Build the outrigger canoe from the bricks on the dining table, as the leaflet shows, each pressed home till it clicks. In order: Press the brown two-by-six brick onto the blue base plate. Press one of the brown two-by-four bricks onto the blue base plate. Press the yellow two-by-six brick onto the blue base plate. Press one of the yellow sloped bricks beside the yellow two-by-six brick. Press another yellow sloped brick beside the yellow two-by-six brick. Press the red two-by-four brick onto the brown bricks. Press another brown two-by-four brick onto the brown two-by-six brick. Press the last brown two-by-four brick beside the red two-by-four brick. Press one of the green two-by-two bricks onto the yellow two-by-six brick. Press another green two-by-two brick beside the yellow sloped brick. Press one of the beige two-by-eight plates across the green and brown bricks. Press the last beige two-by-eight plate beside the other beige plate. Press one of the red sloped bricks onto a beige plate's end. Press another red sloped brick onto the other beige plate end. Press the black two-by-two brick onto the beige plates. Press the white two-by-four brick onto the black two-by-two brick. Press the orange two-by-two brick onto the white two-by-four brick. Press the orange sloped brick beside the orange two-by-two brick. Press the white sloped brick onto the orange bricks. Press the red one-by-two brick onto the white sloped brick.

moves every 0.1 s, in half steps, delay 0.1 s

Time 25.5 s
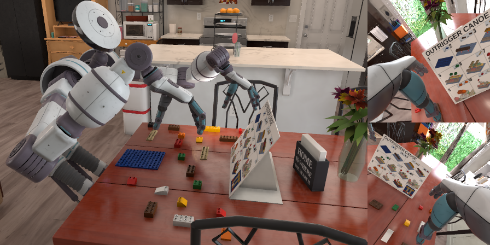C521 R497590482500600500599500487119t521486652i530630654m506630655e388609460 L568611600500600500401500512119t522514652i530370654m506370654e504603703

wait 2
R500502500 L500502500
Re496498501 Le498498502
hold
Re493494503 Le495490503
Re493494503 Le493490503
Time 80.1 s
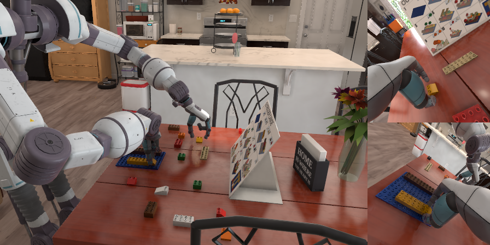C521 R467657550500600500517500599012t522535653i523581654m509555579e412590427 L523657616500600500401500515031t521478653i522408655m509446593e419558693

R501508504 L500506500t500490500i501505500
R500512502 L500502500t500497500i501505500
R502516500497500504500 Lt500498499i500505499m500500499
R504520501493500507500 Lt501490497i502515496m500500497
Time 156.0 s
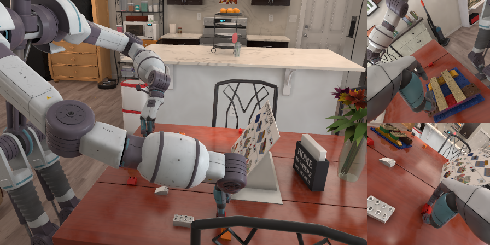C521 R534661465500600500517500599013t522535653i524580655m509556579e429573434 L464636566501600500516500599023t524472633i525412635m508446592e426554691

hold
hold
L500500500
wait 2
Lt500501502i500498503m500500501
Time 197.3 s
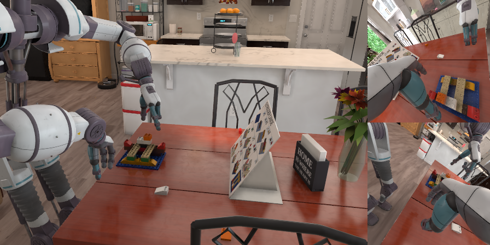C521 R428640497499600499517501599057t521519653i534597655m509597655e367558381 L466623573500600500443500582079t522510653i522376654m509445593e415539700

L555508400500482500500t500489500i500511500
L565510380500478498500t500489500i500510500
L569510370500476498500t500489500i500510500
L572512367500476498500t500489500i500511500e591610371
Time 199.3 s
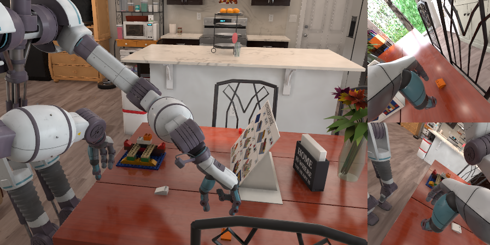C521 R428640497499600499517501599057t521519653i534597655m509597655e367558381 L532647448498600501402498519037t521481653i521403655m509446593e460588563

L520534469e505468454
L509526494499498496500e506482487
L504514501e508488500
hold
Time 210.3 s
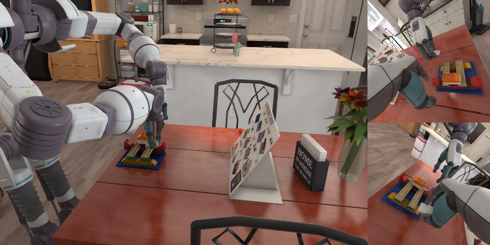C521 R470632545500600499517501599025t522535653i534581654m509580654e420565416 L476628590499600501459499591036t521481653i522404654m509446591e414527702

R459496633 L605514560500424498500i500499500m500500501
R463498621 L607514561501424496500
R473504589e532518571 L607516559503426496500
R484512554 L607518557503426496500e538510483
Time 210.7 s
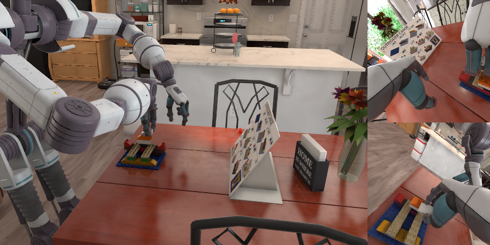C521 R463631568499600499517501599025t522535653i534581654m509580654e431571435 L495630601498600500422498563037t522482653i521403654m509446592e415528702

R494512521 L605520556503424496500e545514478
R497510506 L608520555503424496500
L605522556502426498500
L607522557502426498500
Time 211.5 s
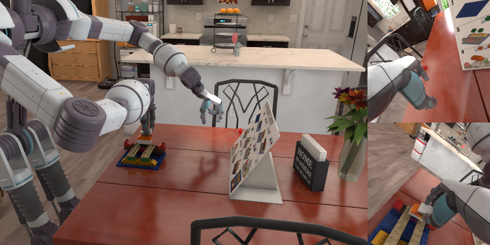C521 R461633576500600499517501599025t522535653i534581654m509580654e433573441 L540639626499600499409498458037t522482653i521403654m509446593e436538689

L607526557504426499500e582538418
L605530556504426499500e583544406
L602526554504428499500e582542397
L594528550504432499500e580542387
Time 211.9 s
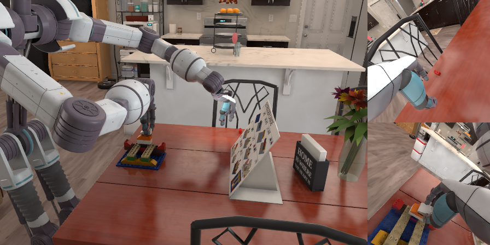C521 R461633576500600499517501599025t522535653i534581654m509580654e433573440 L562644637499600498442498419037t522482653i521403654m509446593e451545673

R498502500500500502500 L583530544504440499500e575542382
L576524539504448499500e568538376
L550528528504464499500e552532398
R500502500 L526532513504480499500
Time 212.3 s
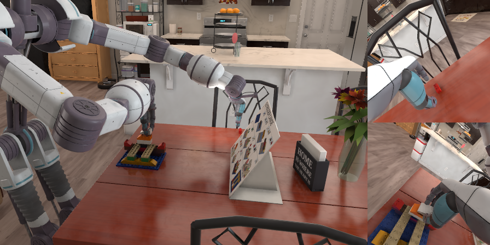C521 R461633576499600499517501599025t522535653i534581654m509580654e433573441 L578649646499600498478498402037t522482653i521403654m509446593e466553650

L509522506
L500514500502498498500
hold
hold
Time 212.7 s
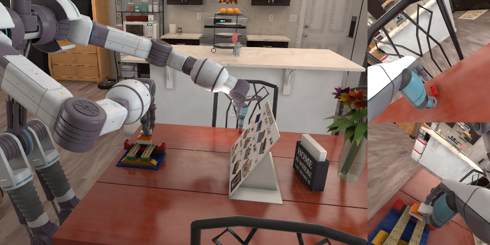C521 R461633576499600499517501599025t522535653i534581654m509580654e433573441 L580653647500600500484499401037t522482653i521403654m509446593e470557641

hold
L502502500
hold
hold
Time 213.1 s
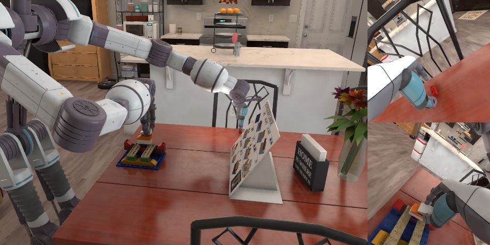C521 R461633576499600499517501599025t522535653i534581654m509580654e433573441 L580653647500600500484500401037t522482653i521403654m509446593e470557641

hold
R496502497501500496500 L500516500t500496500i500503500
R494506497501500492500 L500530500t500493500i501507500
R494508499501500492500 L500538498t500490500i501510500
R500506502 L502528498t500489500i501511500
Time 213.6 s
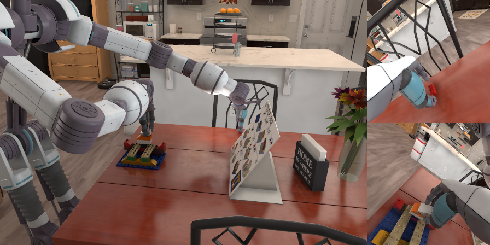C521 R460634575501600500517500599025t522535653i534581654m509580654e432574440 L580656647500600500484500401032t522479653i522406654m509446593e470559638

R503506505 L500516500t500490500i501511500
R503508505 L498508500t500490500i501509500
R502512502 L500502500t500499499i500503499
R500518500498500502500 Lt500491498i501509498m500500497
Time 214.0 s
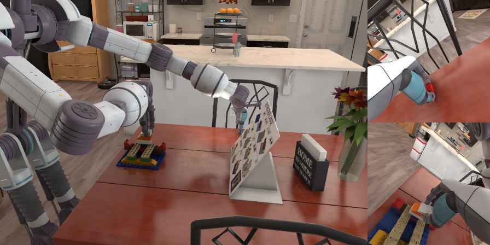C521 R461635576503600500517499599025t521535653i534580654m509580654e432575440 L581660647500600500484500401015t522467653i523418655m509446593e470561636

R500522500494500501500 Lt502483495i503518495m500501496
R500524502494500501500 Lt502477493i503522493
R500520498502500498500 Lm500500496
R499518494513500498500 Lt503477493i504523493m500500496
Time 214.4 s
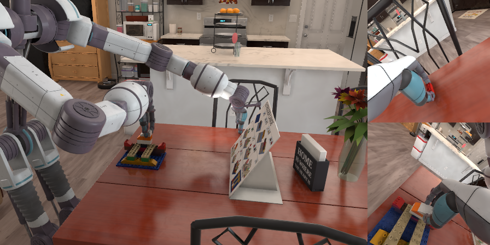C521 R461636576503600498517502599025t521534653i533580654m509580654e432575442 L580660647500600500484500401012t521465653i523420654m509447589e470561636

R499512494508500500500 Lm500500496
R500504498498500502500 Lm500500496
R502504502494500501500
R500504502 Lm500500496
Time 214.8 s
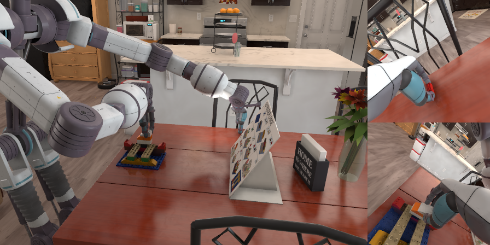C521 R461636576503600501517499599025t521535652i534581654m509581654e431576439 L580660647500600500484500401012t521466653i524420654m509446584e470561636

hold
hold
R500502500t503527491i498486496m499486494 L489460492500510500500m500499498
Rt501509498i499495499m500495498 L475422483500520500500
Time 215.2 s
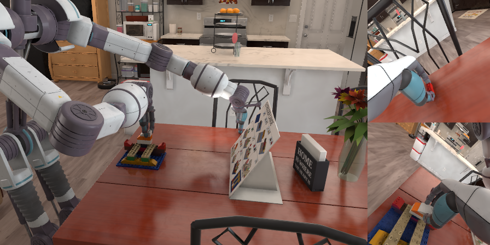C521 R461636576503600501517499599025t521535652i534581654m509581655e431576440 L580660647500600500483500401012t521465653i524420655m509446580e470561636

Rt500499500i500501500m500501500 L457404478500532500500e454432626
L441422469498542502500m500499499e446438616
R498500500i500501500m500501500 L428428460498552502500e436442616
R500496500t500500499i500501500m500501500 L418426450498562502500e423442616
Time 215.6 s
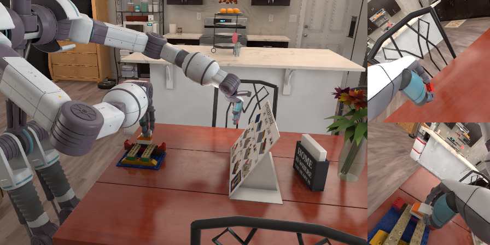C521 R461636576503600500517499599029t521533653i533583654m509583655e431576440 L571643641501600501460501408013t521465653i524420655m509445579e462550658

R500486500t500498500i500503500m500503500 L407430444497570504500e419446609
R498462500t500493500i500507500m500507500 L399438442497574504500e417450596
R500444490t500489501i500510500m500509500 L401448443498576502500
R500444469t500489500i500511500m500510499 L401464441498576502500
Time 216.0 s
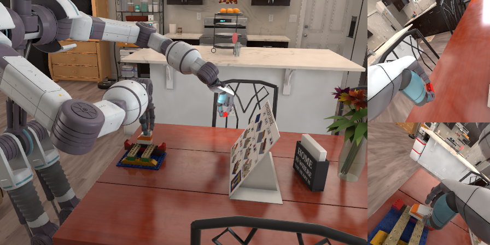C521 R461631576503600501517499599038t521529653i534588654m509588655e432574440 L553629630501600501422501438013t521465653i524420655m509445578e447539679

R495460438500500502500t500492500i500509500m500508499 L399482441497576504500
R497480398499500504500i500504500m500505500 L400492439497574504500
R498498369e443468392 L402494439498574502500
R495522355499500504500e426474386 L402500439498576502500
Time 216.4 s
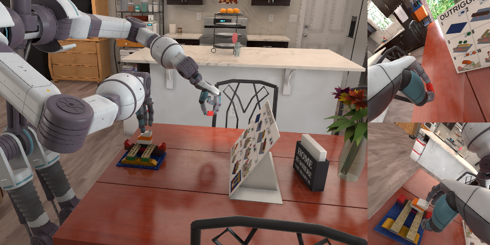C521 R460624561503600500517499599057t521519653i534598654m509597654e428568429 L533625619501600502401501485013t521465653i524420655m509445578e432533692

R495538355499500504500e414480392 L401500441498576502500
R495552361e410486406 L401500443498576502500
R496558377497502504500 L401500443498576502500
R496564412 L401504443497576504500
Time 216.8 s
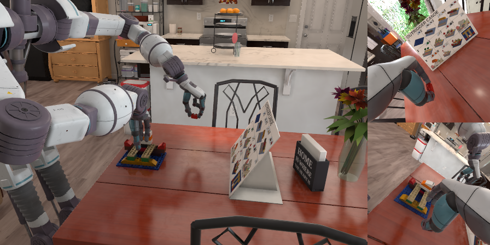C521 R458630535502600501517499599057t521519653i534597654m509597655e411564407 L516625608502600502405501531013t521465653i524420655m509445578e421529699

R500556447499500504500 L403502443497574504500
R500534478 L405502442497574504500
R501510494 L405502442498576502500
R500500500498500500500 L403502441498576502500
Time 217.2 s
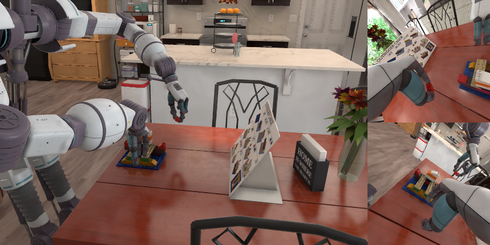C521 R458640522500600500517500599058t521519653i534597654m509597655e402565400 L493625595502600502438500578013t521465653i524420655m509445578e416527701

L401500441497576504500t504477493
L401500441497576504500
L409500442497572504500e536506482
L422502449499562504500
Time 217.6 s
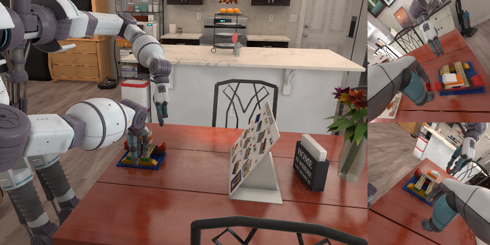C521 R457640522500600500517501599058t521519653i534597654m509597655e402565400 L476625585503600500479500598013t522465653i524420655m509445578e418528701

L440502460500546502500
L463508479500528502500
L483512491500514502500
L494512497
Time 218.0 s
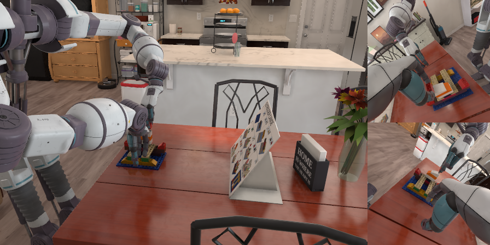C521 R458640522500600500517501599058t521519653i534597654m509597655e402565400 L463626577502600499514500599013t522465653i524420655m509445578e424530697

L498508498500500502500
L502504500
hold
L500500500
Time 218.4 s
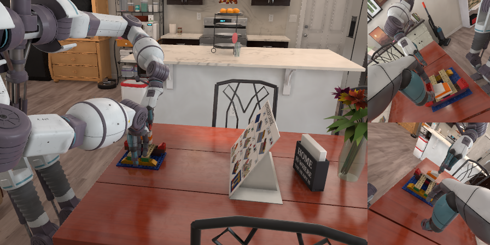C521 R458640522500600499517501599058t521519653i534597654m509597655e402565400 L463627577501600499514501599013t522465653i524420655m509445578e425531697

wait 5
L502502500501498504500
L502506502
L502508500501498504500
L503508496
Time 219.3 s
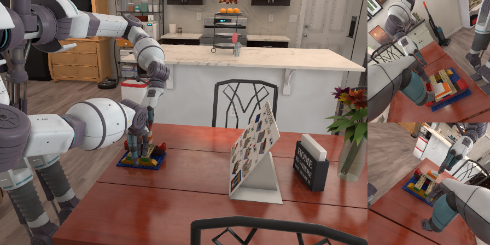C521 R458640522500600499517501598058t521519653i534597654m509597655e402565400 L463628577499600500513501599013t522465653i524420655m509445578e426531696

L503506494
L501506496
L500508498
L498508500502500500500
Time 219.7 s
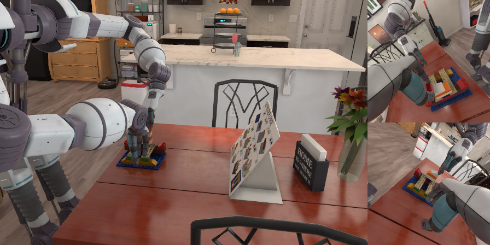C521 R458640522500600499517501599058t521519653i534597654m509597655e402565400 L463629576499600500513500599013t522465653i524420655m509445578e427532695

L498510500504500499500
L498510500504500499500
L500508502498500502500
L499506504491500502500
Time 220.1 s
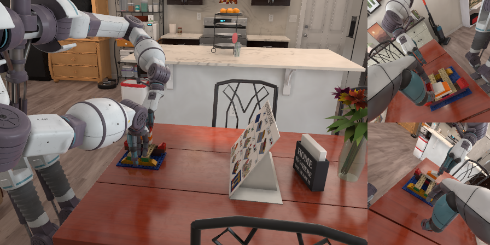C521 R457640522500600499517501599058t521519653i534597654m509597655e402565401 L463630576499600502513499599013t522465653i524420655m509445578e428532695

Lt505477494
L500506502502500498500
hold
hold
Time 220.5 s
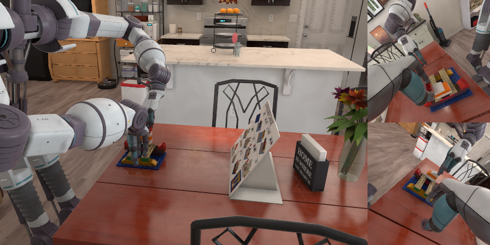C521 R457640522500600500517501599058t521519653i534597654m509597655e402565400 L463630576498600498513502599013t522465653i524420655m509445578e427532696

hold
hold
Lt503483496i502517495
Lt501494499i500506499
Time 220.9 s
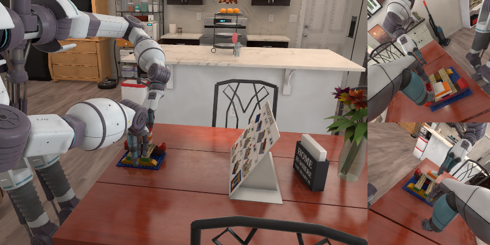C521 R457640522500600500517501599058t521519653i534597654m509597655e402565400 L463630576499600500513500599013t522465653i524420655m509445578e427532695

Lt500501500i501500500
Li500499500
Lt500501500
Li500500499
Lt501503500i500498500
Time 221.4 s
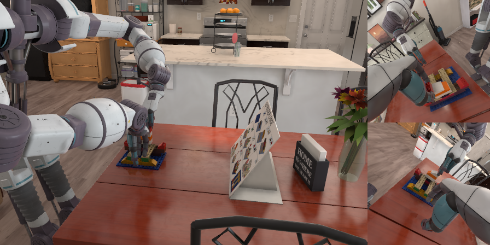C521 R458640522500600500517501599058t521519653i534597654m509597655e402565400 L463631576499600500513500599016t522467653i523417655m509445578e427532695

Lt500507500i499493500m500501504
Lt500508500i498490500m500500507
Lt499505500i498493500m500500507
Li499498500m500500508
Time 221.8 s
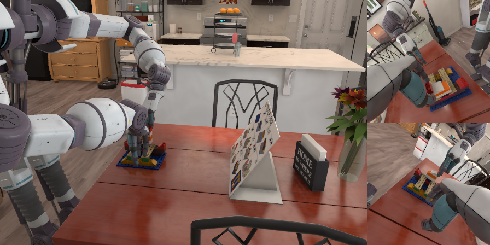C521 R458640522500600500517501599058t521519653i534597654m509597655e402565400 L463631577499600500513500599025t522473653i523411655m509445582e427532695

Lm500500507
L498500500m500500506
L486498501
L475494505
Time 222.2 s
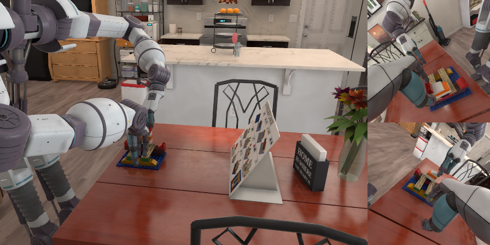C521 R458640522500600500517501598058t521519653i534597654m509597655e402565400 L463631576499600500513500599028t521475653i522409655m509445592e427532695

L465494512
L464496518
L476502532
L492508543
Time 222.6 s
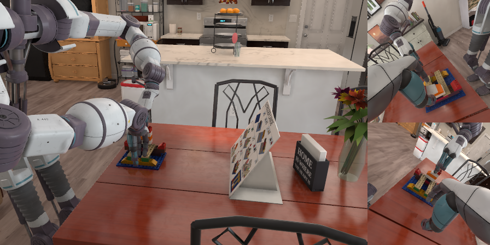C521 R458640522500600500517500599058t521519653i534597654m509597655e402565400 L457630579499600500513500599028t521475653i522409655m509445592e423531698

L501510539
L501512527500500498500
L500514512
R500500500 L497518504
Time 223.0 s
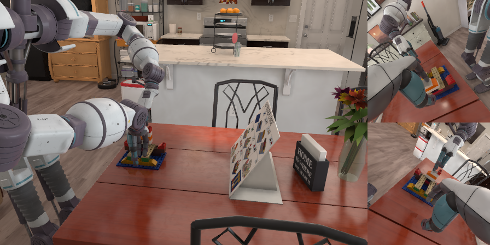C521 R458640522500600500517501599058t521519653i534597654m509597655e402565400 L456632586500600500513500599028t521475653i522409655m509445592e417529701

L498518500
L498522502i500499500
L500522502
Li500497501
